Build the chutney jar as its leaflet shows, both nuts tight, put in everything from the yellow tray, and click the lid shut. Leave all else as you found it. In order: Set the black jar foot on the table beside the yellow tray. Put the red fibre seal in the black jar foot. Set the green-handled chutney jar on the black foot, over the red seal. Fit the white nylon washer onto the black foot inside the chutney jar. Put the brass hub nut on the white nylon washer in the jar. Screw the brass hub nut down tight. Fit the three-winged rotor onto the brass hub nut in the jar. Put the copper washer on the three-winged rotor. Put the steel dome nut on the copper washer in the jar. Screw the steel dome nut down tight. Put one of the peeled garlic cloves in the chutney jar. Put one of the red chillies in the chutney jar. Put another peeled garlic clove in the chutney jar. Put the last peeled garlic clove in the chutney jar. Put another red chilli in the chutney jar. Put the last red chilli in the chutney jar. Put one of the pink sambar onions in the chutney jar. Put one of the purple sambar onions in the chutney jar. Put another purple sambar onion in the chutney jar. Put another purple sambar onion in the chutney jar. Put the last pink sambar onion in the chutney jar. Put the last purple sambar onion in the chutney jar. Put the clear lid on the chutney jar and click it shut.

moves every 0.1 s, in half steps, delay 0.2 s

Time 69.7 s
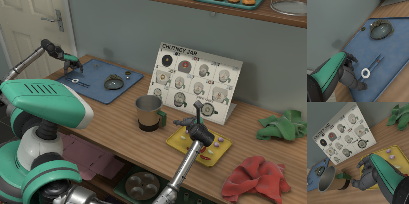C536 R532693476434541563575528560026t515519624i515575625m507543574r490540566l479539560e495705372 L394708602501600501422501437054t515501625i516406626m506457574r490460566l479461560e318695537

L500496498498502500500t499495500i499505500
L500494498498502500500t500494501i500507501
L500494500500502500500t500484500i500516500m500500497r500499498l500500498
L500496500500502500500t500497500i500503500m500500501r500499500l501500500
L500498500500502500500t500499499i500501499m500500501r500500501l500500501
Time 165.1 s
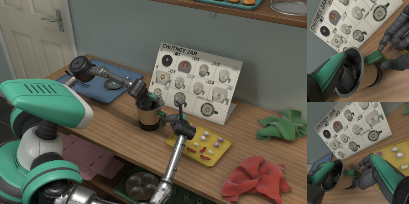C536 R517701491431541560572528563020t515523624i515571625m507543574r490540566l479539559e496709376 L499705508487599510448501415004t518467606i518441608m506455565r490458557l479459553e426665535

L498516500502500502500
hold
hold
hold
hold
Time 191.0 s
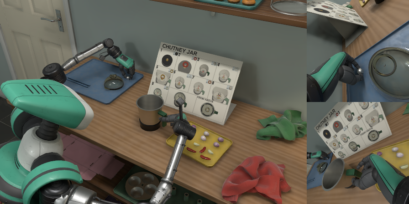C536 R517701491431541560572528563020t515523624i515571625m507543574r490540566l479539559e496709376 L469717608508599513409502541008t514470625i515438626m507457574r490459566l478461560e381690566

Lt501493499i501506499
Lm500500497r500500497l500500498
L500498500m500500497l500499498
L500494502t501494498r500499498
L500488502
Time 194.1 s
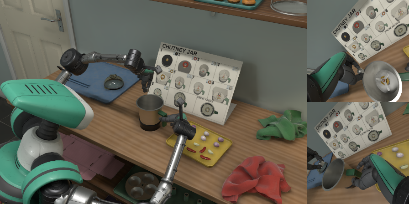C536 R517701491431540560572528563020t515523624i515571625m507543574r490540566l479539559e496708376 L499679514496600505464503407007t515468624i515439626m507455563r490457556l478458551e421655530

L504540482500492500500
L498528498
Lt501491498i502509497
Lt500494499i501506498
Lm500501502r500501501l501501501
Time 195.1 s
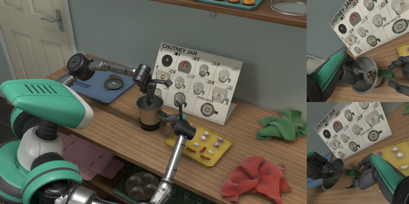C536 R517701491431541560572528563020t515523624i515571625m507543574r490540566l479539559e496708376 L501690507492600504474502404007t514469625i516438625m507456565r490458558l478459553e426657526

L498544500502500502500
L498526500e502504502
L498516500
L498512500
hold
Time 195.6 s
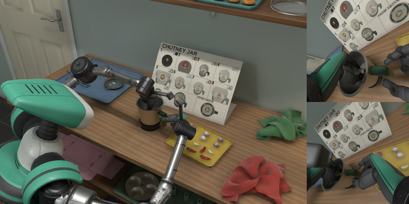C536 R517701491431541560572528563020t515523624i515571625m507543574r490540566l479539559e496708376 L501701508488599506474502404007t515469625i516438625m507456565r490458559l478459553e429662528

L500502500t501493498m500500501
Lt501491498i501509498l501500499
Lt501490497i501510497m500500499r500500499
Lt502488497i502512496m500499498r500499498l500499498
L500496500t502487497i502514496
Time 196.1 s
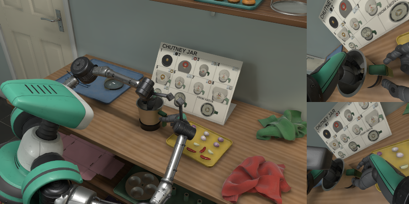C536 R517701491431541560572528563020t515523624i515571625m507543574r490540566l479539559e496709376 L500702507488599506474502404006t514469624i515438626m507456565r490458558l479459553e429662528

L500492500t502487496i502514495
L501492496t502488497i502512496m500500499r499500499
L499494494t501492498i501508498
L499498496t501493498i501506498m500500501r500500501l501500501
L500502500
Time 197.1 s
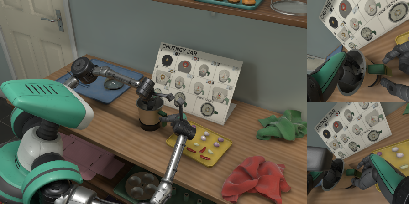C536 R517701491431541560572528563020t515523624i515571625m507543574r490540566l479539559e496708376 L501702507488599506474502404007t515469624i515438625m506456565r490458558l478459553e429662528

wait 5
L500498498
hold
hold
hold
L498500498500516500500
L498502498500534500500
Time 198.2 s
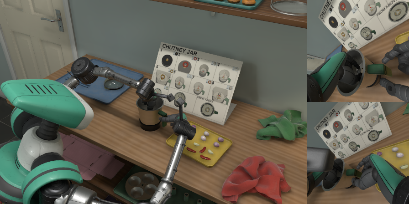C536 R517701491431541560572528563020t515523624i515571625m507543574r490540566l479539559e496709376 L501703507488599506474502404007t514469624i515438625m506456565r490458558l478459553e430663528

L498502500500552500500e467494538
L498500500500568500500i501508498m500500501
L498500500498574500500t501494499
L498500500498576500500t500492499i501509498
L498500500498576500500t500491498i502510497m500499499r500499499e455522554
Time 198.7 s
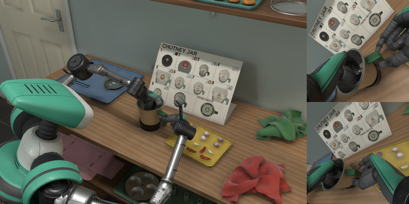C536 R517701491431540560572528563020t515523624i515571625m507543574r490540566l479539559e496708376 L501703507492599511430502429007t515469624i515438625m506456566r490458558l478459553e421663538

L498500500500574500500t500490497i502511497m500499498r500499498l500499499
L498500500500574500500t500489496i502512496m500499498
L498500500498576500500t500488497i502514496m500500498l500499499e460532542
L498500500498576500500t500487496i502514495
L498500500498576500500r500499499l501500499
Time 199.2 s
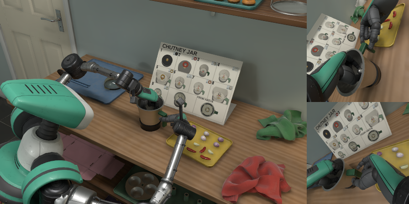C536 R517701491431541560572528563020t515523624i515571625m507543574r490540566l479539559e496709376 L501703507501599515400502492007t515468624i516439625m506455564r490457557l478458552e410670551

L500500500498576500500
L500500502500576500500t501487496
L498500502500576500500
L500500502500576500500e518530500
L500500502500576502500
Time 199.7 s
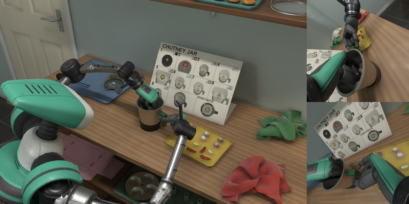C536 R517701491431541560572528563020t515523624i515571625m507543574r490540566l479539559e496709376 L501703507511599511420502560006t515469624i515439625m506455563r490457556l478458551e408681557

L500500500500576502500
L500500500500576500500e546516477
L500498500500576500500
L500498500500576500500
L500498500500574500500
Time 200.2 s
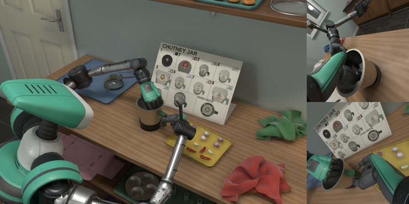C536 R517701491431541560572528563020t515523624i515571625m507543574r490540566l479539559e496709376 L501703507515599501478502598006t515469624i515439625m506455563r490457556l478458551e418687552

L500498500502560500500e546492457
L500498500502544500500
L498498500502524500500
hold
Lt499488497i502512497
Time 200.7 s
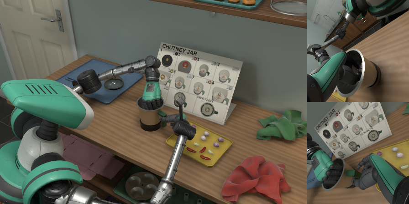C536 R517701491431541560572528563020t515523624i515571625m507543574r490540566l479539559e496709376 L502703507514599494525502597006t515469624i515439625m506455563r490457556l478458551e428687544

Lt498492498i501508498
Lt499494498i501507498m500500501r500501501l500500501
L500496500m500500502
L500494500r500501502l501501502
L500490500t500492498m500500502
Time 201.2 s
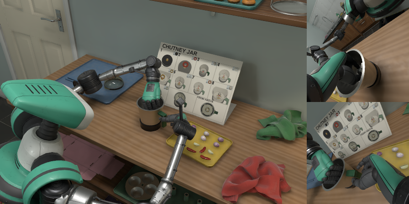C536 R517701491431541560572528563020t515523624i515571625m507543574r490540566l479539559e496709376 L501703507514599495526501597007t514470624i515439625m506455564r490457557l478458552e429686543

L498488500t500491498i501509498m500500501
L498490500t501489497i502510497m500500499r500499499l500500499
Lt501488497i502511496r500499498l500499499
Lt501492498i501508497l500499499
Lt502494499i501505499m500500501r500501500
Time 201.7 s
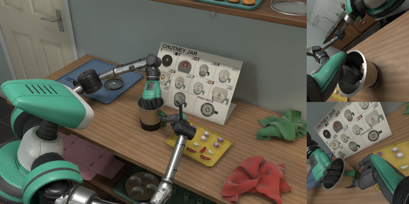C536 R517701491431541560572528563020t515523624i515571625m507543574r490540566l479539559e496709376 L501701507514599495526501597003t513467624i516442625m506456564r490457557l478459552e429685542

Lt501496499i500503499l500500501
L496510499t500499500i500501500m500500501r500500501
L494514499t500501500i500500499m500500499r500499500l500501500
L496514499t501501500i500499500m500500499l500500499
L500512500500496502500t502501500i500498500
L500510498500480502500t502500500i500498500
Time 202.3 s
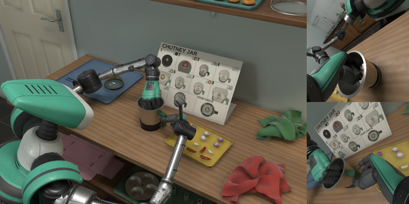C536 R517701491431541560572528563020t515523624i515571625m507543574r490540566l479539559e496709376 L501702506515599495526501597006t511470624i516441624m506456564r490457557l478459552e429686543

L500506498500460500500t502502500i500495500m500500502r500501501l501500501
L498502498500436500500t502503499i499493500m500501505r500502503l500500503e449498544
L498500498500418500500t503503500i499494501m500501504r500501503l501502505
L498500498500410500500m500502504r500503504l500501503
L498502498500406498500t501500500m500501504r500502504l501502503e439480534
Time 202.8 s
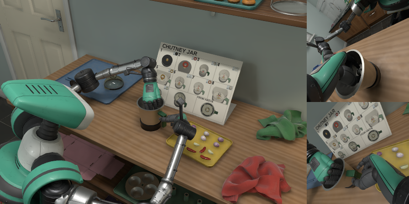C536 R517701491431540560572528563020t515523624i515571625m507543574r490540566l479539559e496708376 L501704506514599501489501599014t514474624i515434625m507456567r490459559l478459554e419687552

L500500498500406498500l501501503
L500498498498408498500r500500502
L500500498498408498500m500500502r500500502l500500502e478458499
L502500498500406498500m500499502
L502498498502406498500r500499501e508446475
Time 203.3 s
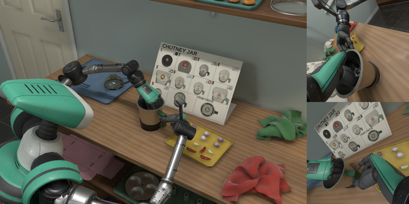C536 R517701491431540560572528563020t515523624i515571625m507543574r490540566l479539559e496708376 L501704506509599511417502556015t515474624i515432625m507458572r490461564l479461559e407679556

L502500498502408500500
L504498501502408500500m500499501
L503496503502406500500e545456446
L502496502502406500500
L500498502502406500500e554466432
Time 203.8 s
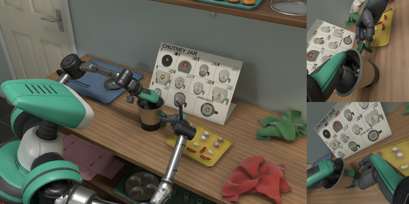C536 R517701491431541560572528563020t515523624i515571625m507543574r490540566l479539559e496708376 L501704506498599513404502473015t515474624i515432625m507457574r490460566l479461559e414667547

L502498502504406501500
L502498502504410501500t500499500i500503500
L500500500502426502500t500493500i500505500e543496442
L498500500502446502500t500496500i500505500
L498498500502472500500t499497500i500506500
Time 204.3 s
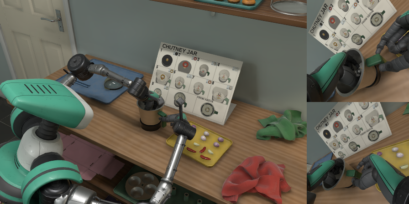C536 R517701491431540560572528563020t515523624i515571625m507543574r490540566l479539559e496708376 L502704507489599507457502410014t515474624i515433626m507456574r490460566l479461559e427662530

Lt500497500
L498498500500498500500i500501499
Lt500499500i501504499
Lt500494498i501509497m500500498r500500499l500500499
L500500500500504500500t501490497i502514496m500500497r500500497l501500497
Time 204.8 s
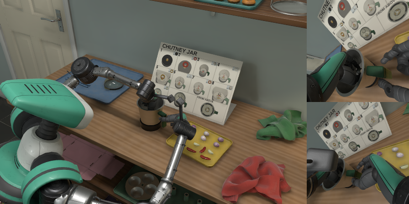C536 R517701491431541560572528563020t515523624i515571625m507543574r490540566l479539559e496708376 L501704507488599506474502403008t515470624i515437626m507456574r490460566l479461559e430662527

L500500500500516500500t501489497i502514496m500500497
L500498498500532500500t501488497m500500497r500500497l501499497
L500498498500552500500m500500497r500500497l500500497
L498500498500568500500m500500497l500500498e461500549
L497500497500576500500m500500497r499500497l500500498
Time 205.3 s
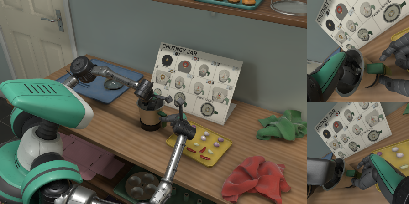C536 R517701491431540560572528563020t515523624i515571625m507543574r490540566l479539559e496708376 L502704507489599508458502409006t515469624i515439626m507456570r491460562l479460556e426662532

L497500497498576500500
L498500498498576502500m500500497r500499497l500499498e455520554
L498500498500576500500
L497500497500576500500m500500497l500499498
L496500499498574500500r499499499
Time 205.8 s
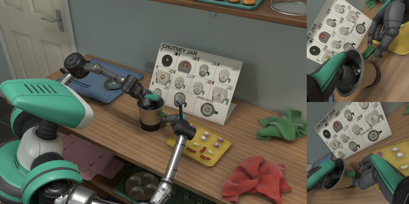C536 R517701491431541560572528563020t515522624i515571625m507543574r490540566l479539559e496708376 L502704506496599514409502458006t516469624i515439626m507456566r490460558l479460553e414666546

L496500499498574500500e465534537
L496500499498576500500m500499499r500498499l500499499
Rt499500500 L496500499498576502500
L498500502500576502500
L498500502500576500500
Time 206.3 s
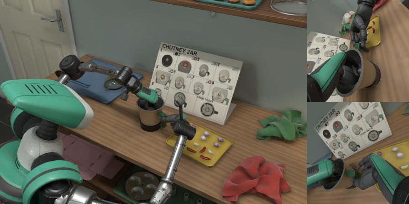C536 R517701491431541560572528563020t515522624i515571625m507543574r490540566l479539559e496708376 L501704506506599513404502528007t516469624i515439626m507455563r490458556l478458551e407676555

L498500502500576500500e514532503
L498500502500576500500
L498500502500576500500
L497498503500576500500e541518480
L500498502500576500500
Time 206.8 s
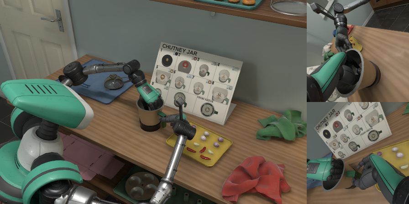C536 R517701491431541560572528563020t515522624i515571625m507543574r490540566l479539559e496708376 L501704506513599508440502580007t516469624i515439626m507455563r490457556l478458551e411684556

L500498502500576500500
L500498502500574500500e557500455
Rt501500500 L500498502500560500500
L500498500502542500500t499491497i501510497
L498498500502522500500t500497499i501503499
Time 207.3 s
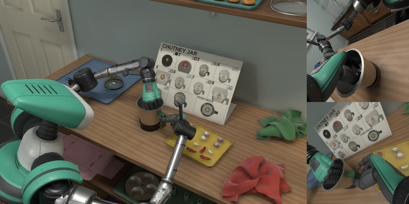C536 R517701491431541560572528563020t514522624i515571625m507543574r490540566l479539559e496708376 L501704506515599496512502599007t516469624i515439626m507455563r490457556l478458551e426687546

L498496500502508500500t500501500i500499500
Lt500501500i500499500
L500496500t500502500i500498500
Lt500502500i500498500
Lt500505500i500494500m500500502r500501501l500501501
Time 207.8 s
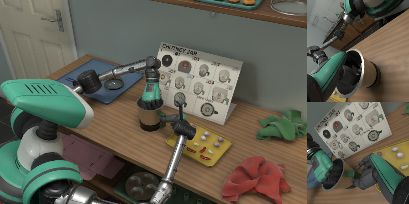C536 R517701491431541560572528563020t515522624i515571625m507543574r490540566l479539559e496708376 L501703506514599495526501596010t516471624i515437626m507455563r490457556l478458551e429686543

Lt499503500m500499504r500503503l501503503
Lm499501506r500502506l500501504
Lm499500506r500501504l500501503
Lm500501504r500500503l501500505
L498500500i500501500m500500502r500500502l501501504
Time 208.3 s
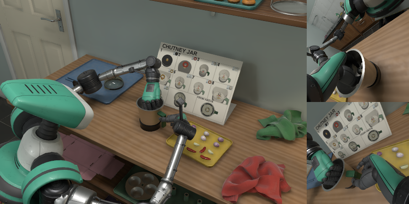C536 R517701491431540560572528563020t515522624i515571625m507543574r490540566l479539559e496708376 L501703506514599495526501597017t515475624i515431626m506455568r490460560l478460554e429686543

L498502500m500500502l501500504
Lm500500502r500500502l500500502
L500500500500490500500m500500502r500500502
L500500498500472500500r500500502
L498500498500448500500m500500501r500500502e457500540
